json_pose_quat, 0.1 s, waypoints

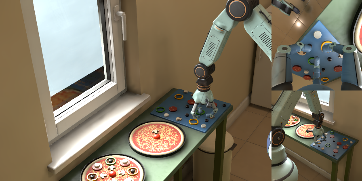R 396 -66 48, 1 0 -100, 100 9 1, 33, tips 0 -25 132, 21 12 132, -21 12 132. Base. Camera -81 1436 1097, 42 -76 -50, -89 -46 -5
{"arm": {"position": [0.396, -0.066, 0.048], "rotation": [0.004, 0.673, 0.740, 0.004], "gripper": 0.033, "thumb": [0.000, -0.025, 0.132], "index": [0.021, 0.012, 0.132], "middle": [-0.021, 0.012, 0.132]}, "base": [0.000, 0.000, 0.000]}

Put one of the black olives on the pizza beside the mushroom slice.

{"arm": {"position": [0.377, -0.086, 0.036], "rotation": [0.002, 0.678, 0.735, 0.001], "thumb": [0.000, -0.024, 0.132]}}
